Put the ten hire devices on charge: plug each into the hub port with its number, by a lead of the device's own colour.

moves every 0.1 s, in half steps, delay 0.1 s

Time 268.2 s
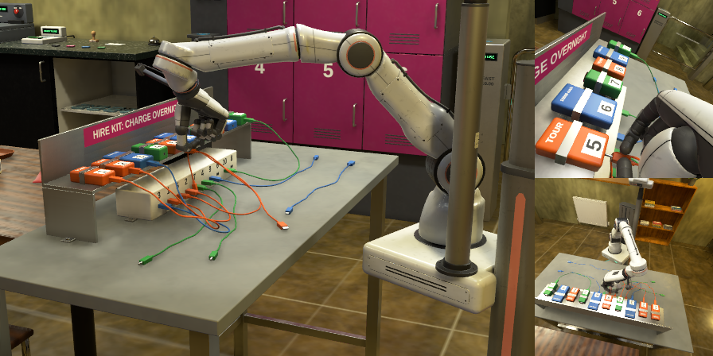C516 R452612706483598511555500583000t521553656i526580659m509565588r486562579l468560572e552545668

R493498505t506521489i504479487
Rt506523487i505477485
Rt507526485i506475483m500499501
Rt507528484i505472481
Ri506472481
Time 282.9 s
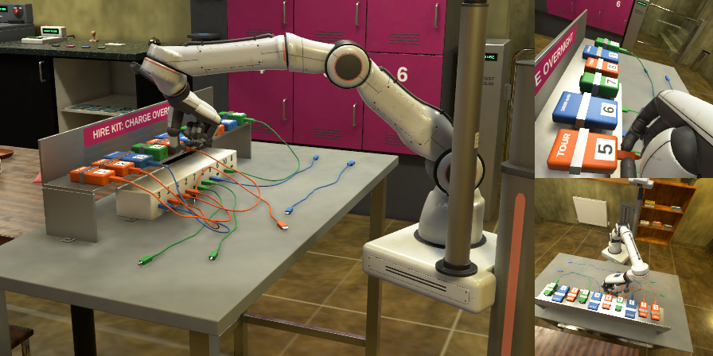C516 R447613707479596517568502573000t517555654i526583657m509564588r486562579l469559572e545552668

Rt501498500i500502500
Rt501497500i500503500
R504498499
R506488498t503492501i499504500m500498507r500499502l500499502
R509476499t505493501i499502500m500499508r500497509l501497508
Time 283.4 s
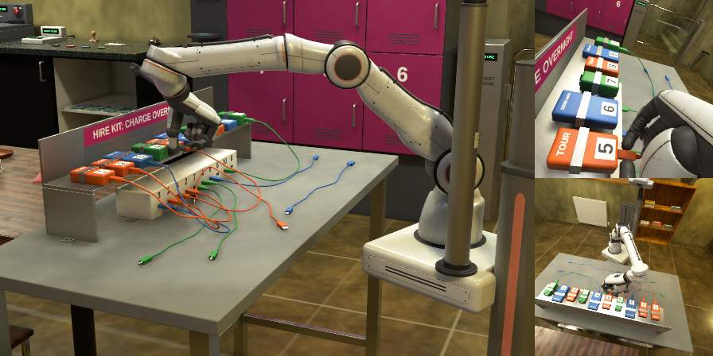C516 R447614707479596517568502573003t517551653i526587656m509564589r486562579l468559572e545552668

R518464495498500497500t505495501m500501510r500498506l501498505
R530456491494498492500t506496501m500500509r500498509l501498508
R550462499495490489500t503499501m500499508r500498507l501499506
R568476516495478489500
R570498534497470492500r500500503
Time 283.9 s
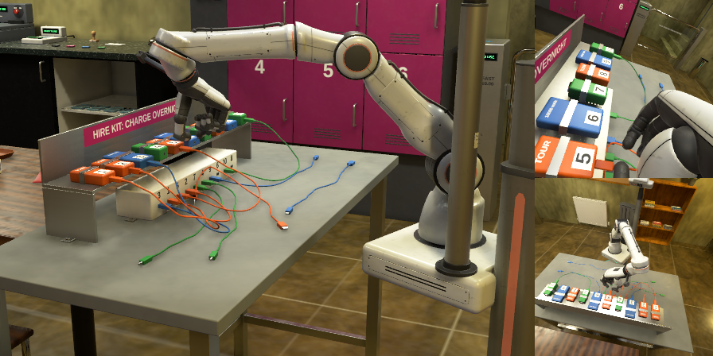C516 R456605706484598513564500577010t524544654i525589656m509562603r486557592l469556583e550547669

R566516544499466496500m499500501r500500501l501500501
R557538546500470497500r500500501
R549550541500476500500m500500501
R537554532500486500500
R528548522500494500500
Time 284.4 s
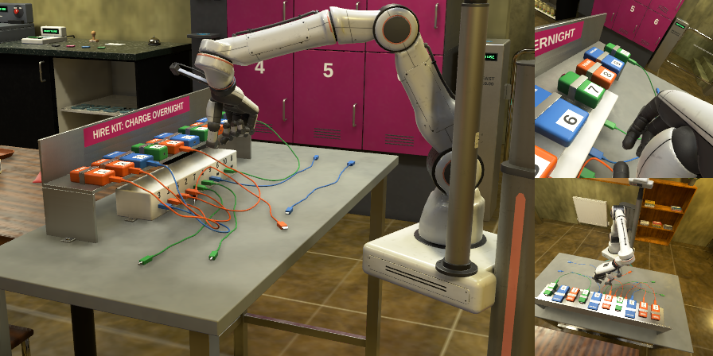C516 R471614717484598507541500591009t525545655i525589656m509561605r486557594l470556584e573532672

R518538515
R512526511
R508512504
hold
hold
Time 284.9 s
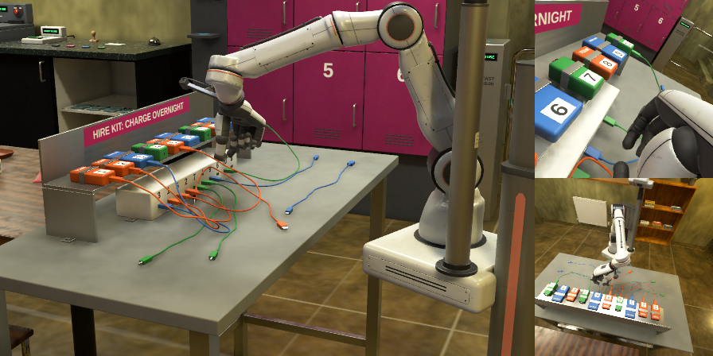C516 R474622720484599507539500592009t525545655i525589656m509561605r486557594l470556584e575531672

hold
R497508500
R490520497
R487536495
R485542493
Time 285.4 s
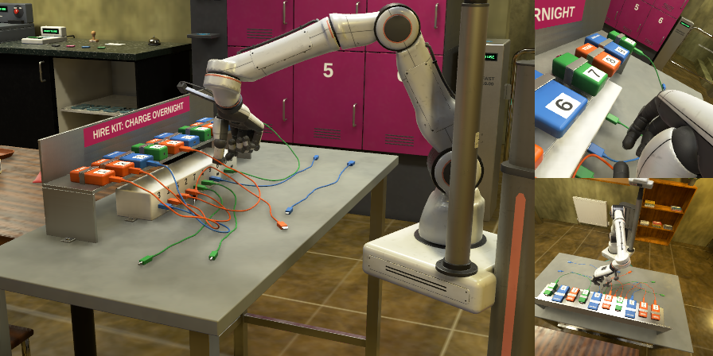C516 R473625719484599507540500592009t525545655i525589656m509561605r486557594l470556584e573531672

R489538495501498502500
R495526496
R500512500
R503502500
hold
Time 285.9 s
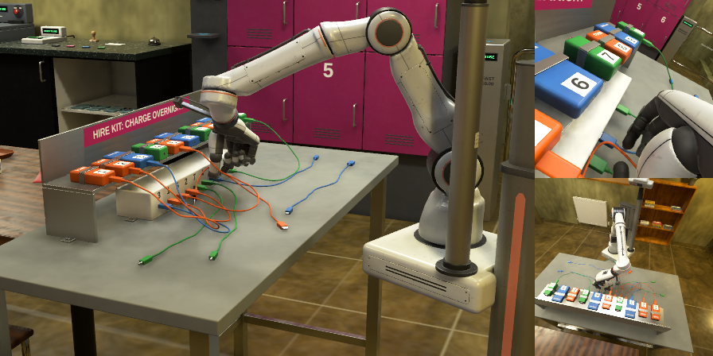C516 R470633718484598507539499592009t525545655i525589656m509561605r486557594l470556584e569534672

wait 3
Rt500505500i501495500
hold
hold
Rt500503500i500495500
Ri500495500
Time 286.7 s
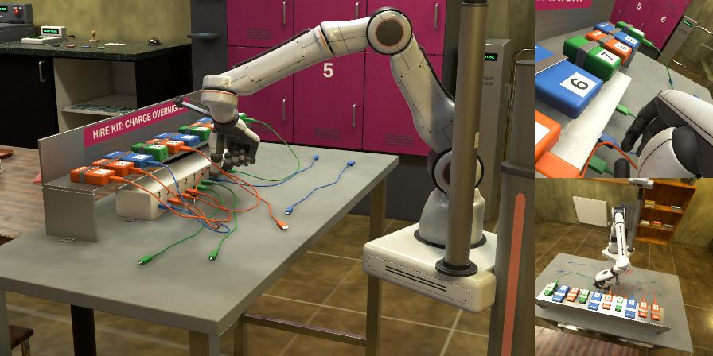C516 R470633718484598507539500592002t525549655i526584656m509561605r486557594l470556584e569534672

Rt500502500i500495500
Rt500503500i501495500
Rt500504500i501495500
Rt500504500i501495500
Rt500504500i500495500
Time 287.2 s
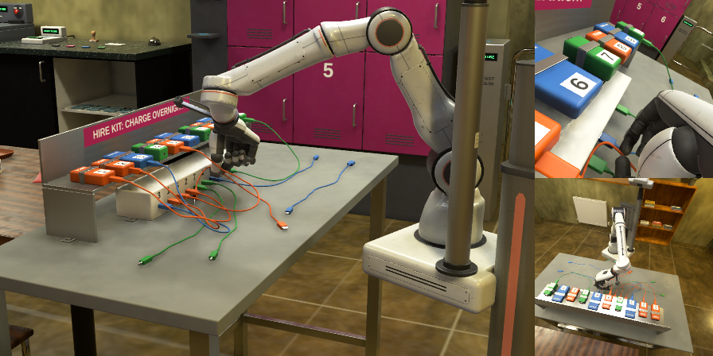C516 R470633718484598507539500592000t525553655i527577657m509561605r486557594l470556584e569534672

Rt500505499i500495499
Rt500506499i501495498
Rt500505497i501495497
Rt502515491i503485491m500500496r500500497l500500497
Rt504524485i505477484r500500496l501500496
R503492500t504526484i506476483m500500495r500500496
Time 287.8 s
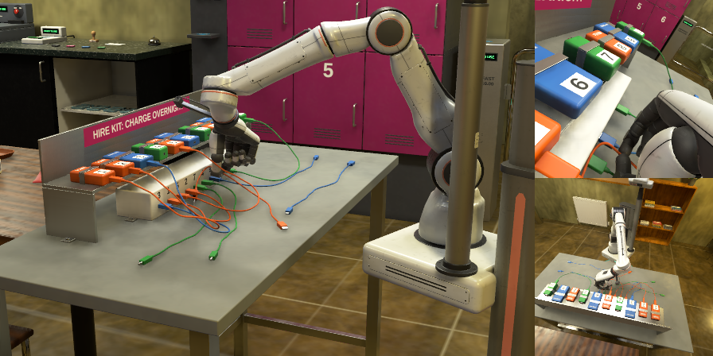C516 R470633718484598507539500592000t525556655i527574657m509561604r486557593l470556584e569534672

R504482499i505477484m500500495r500500496l501501496
R507466500500502500500r500500496
R510450500m500500496r500501496l501501497
R513438501500504500500m500500496r500501496l500501497
R516430498500506500500m500500496r500501496l500501497
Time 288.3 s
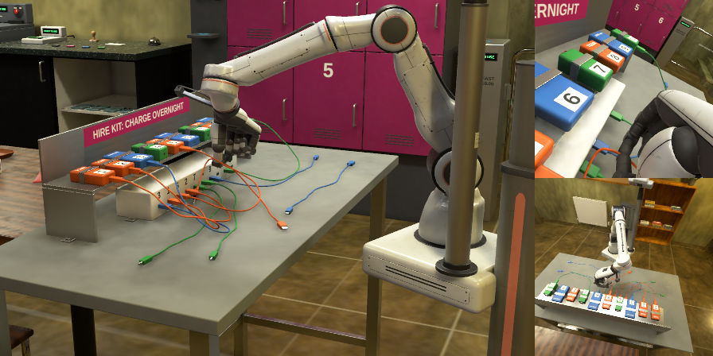C516 R472624718484598507540500592000t525557654i527572655m509562596r486557586l470557577e572532672

R520428498500508500500m500500496r499501496l500501497
R528430498500510500500m500501496r499501497l500501497
R537436496499514498500r499501497
R549444493499518498500m500502498r500502498l500501498
R559458490500522500500l500501499
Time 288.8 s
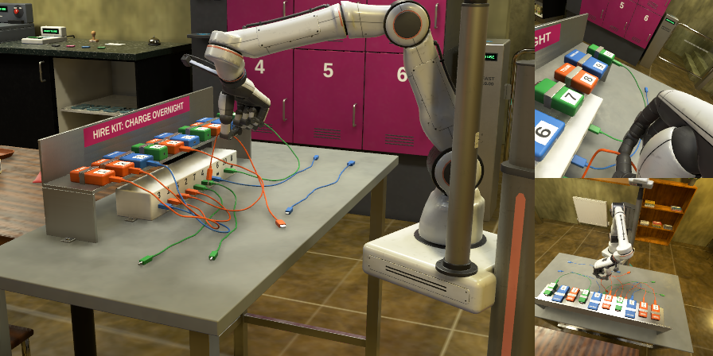C516 R479606717484598509549500587000t525557654i527572655m510563590r486559580l469559573e578529672

R570476488500526500500r500502499
R574494487500526497500
R572510488500526497500
R570524488500526497500
R568534489499524498500
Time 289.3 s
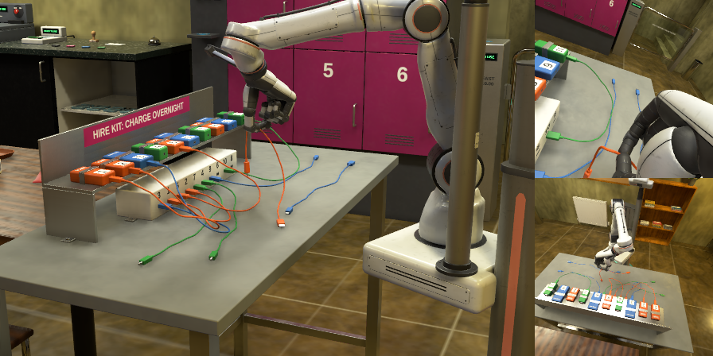C516 R497603714486598513568500574000t525557654i527572655m510564589r486561579l469559572e589526670

R565542491499520498500
R561548493498518497500
R559550493498516497500
R555550495500514497500
R555552495500514497500
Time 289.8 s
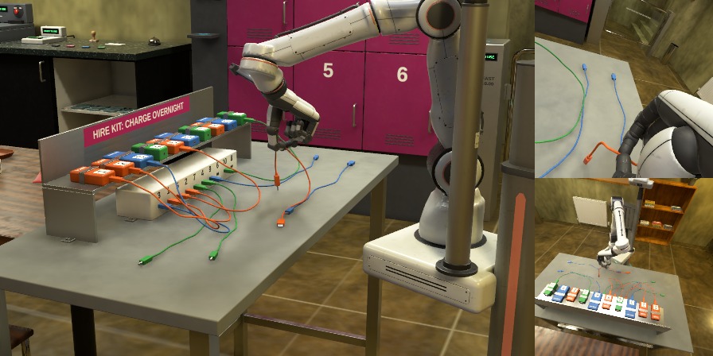C516 R513615712489598514579500561000t525557654i527572655m510564589r486561579l469559572e596524670

R554552496499512498500
R554552496499512498500
R555550495500510500500
R555550498500510500500
R555550498499510498500
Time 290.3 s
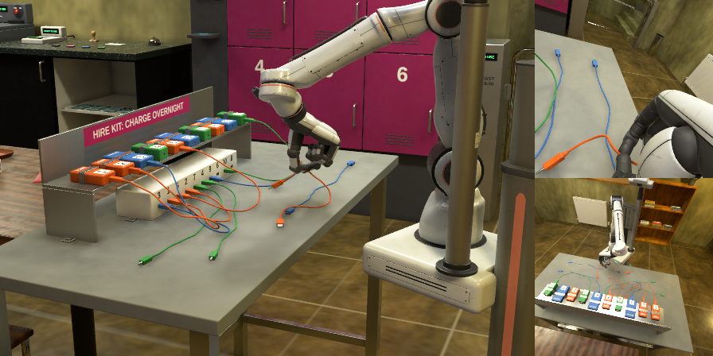C516 R528630711491598516585499552000t525557654i527572655m510564589r486561579l469559572e601524670

R552546497497508500500
R545540498499506498500
R538532498499506498500
R529526499500506500500
R520516501
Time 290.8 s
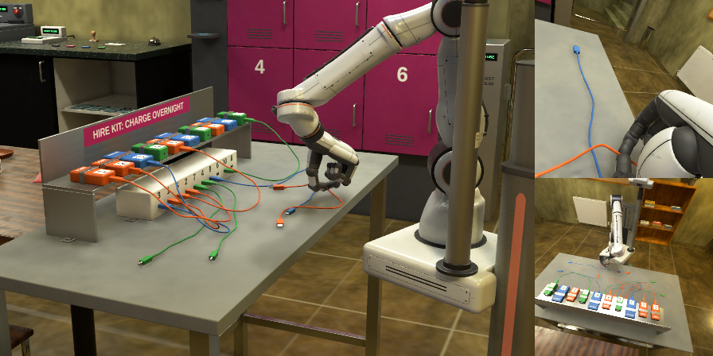C516 R540641710492598516589499546000t525557654i527572655m510564589r486561579l469559572e604523670

R510506500
hold
hold
hold
hold
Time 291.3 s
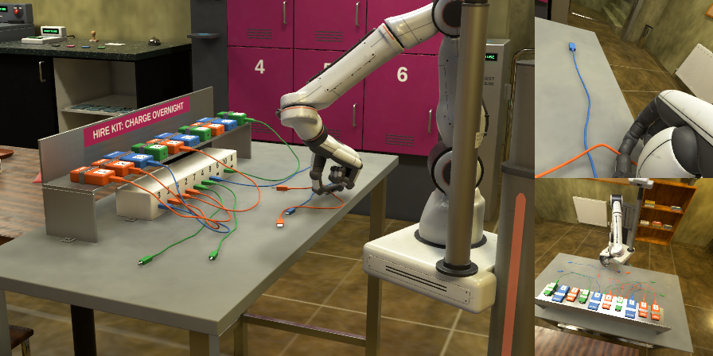C516 R542643710492598516589499545000t525557654i527572655m510564589r486561579l469559572e604523670

R503502500t503521487i504481487m500500501r500500501l500500501
R503504500t501505496i501497495m499498507r500499502l501499502
R500504500t499488500i498516500m499498513r500498507l501497506
Rt499480503i497523501m500499508r500497512l501497510
Rt499477504i497524502m500500504
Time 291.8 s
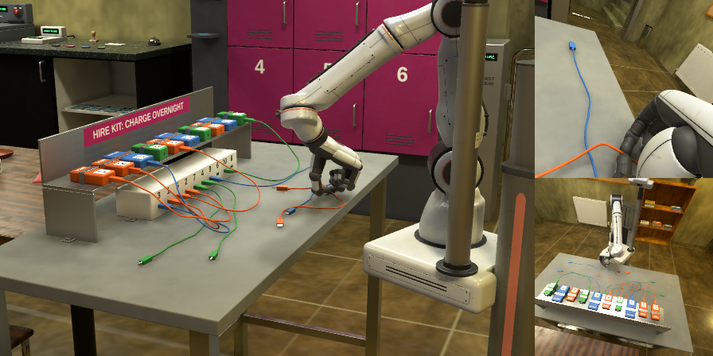C516 R542644710493598516589499545000t525552653i526580655m509562599r486559584l469557576e604523670

Rt499488501i498511501m500500503r500499506l501499505
Rt500498498i500502500m500500505r500500503l501500502
Ri500498500l501499502
R501496502t501507499i500498500l500500501
R494484499498498501500i500496500
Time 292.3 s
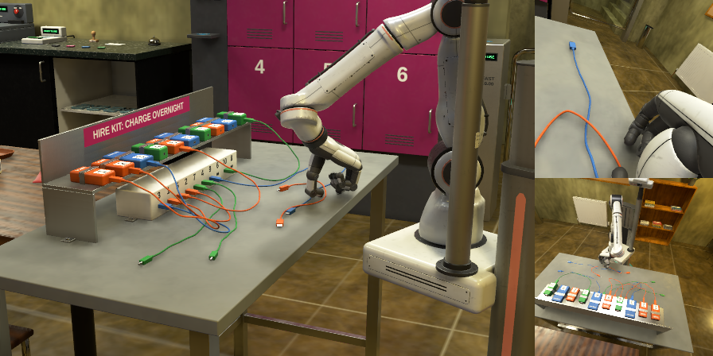C516 R542644710493598516589499545020t524537654i524596656m509562605r486557594l470555584e604523670

R487468499498492501500t500504500i500495500
R485444503496480501500
R486430505492466503500i501496500
R483438500492450506500t500501500i500497500
R480456489493438505500
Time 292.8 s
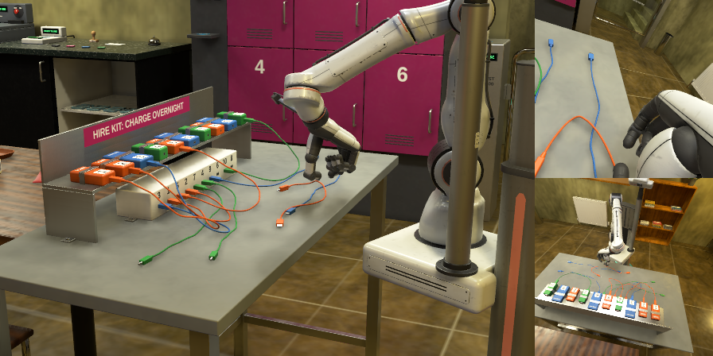C516 R537631710488599510578504562012t524542654i525590656m509562605r486557594l470556584e613523669

R478470483493432505500i500498500r500500499
R477474482495432506500t500504499i501494498m500500497r500500496l501500497
R477480482493432505500t500499500i500499500m500500501r499500500l501500500
R476482480493432505500t500500501i500501501r500500501
R475484478494432502500t500499501r500500502l500500502
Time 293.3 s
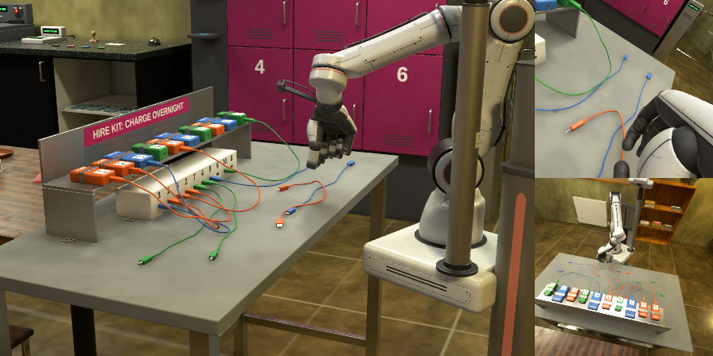C516 R531624705483598495532510594007t524545654i525586655m509562603r486557592l470556583e634526667

R475484476494434502500
R473484472494434502500
R471484469497432502500
R469486466497432502500
R469486463497432502500
